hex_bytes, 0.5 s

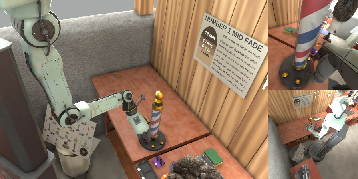R 111 1002 799, 23 97 11, 43 0 -90, 36, tips 20 18 148, 20 92 150, 9 54 76, -13 52 67. Base. Camera 1836, 3 64 77, 100 -5 0

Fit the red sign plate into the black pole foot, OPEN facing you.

7ED80883A8017FE7F9D0F800800800800800800800800800800800800800800800
